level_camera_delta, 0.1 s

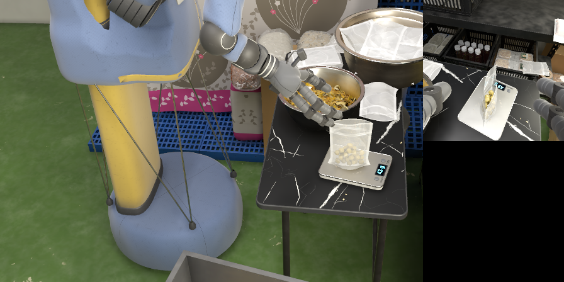R 216 980 1368, 79 61 -1, -2 0 -100, 112, tips 0 -68 177, 15 66 178, -15 66 178. Camera 1962, -5 62 78, 100 9 0

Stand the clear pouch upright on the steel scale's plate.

done
